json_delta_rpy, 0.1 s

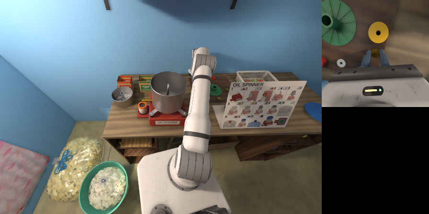R 649 -322 41, -29 -4 -96, -12 99 -1, 25. Base. Camera -3 132 689, 59 -14 -80, -24 -97 0

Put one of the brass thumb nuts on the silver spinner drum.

{"arm": {"position": {"x": -5.0, "y": 7.1, "z": 14.9}, "rotation": {"roll": 0.0, "pitch": 0.0, "yaw": -3.6}, "grip": 0.19}}
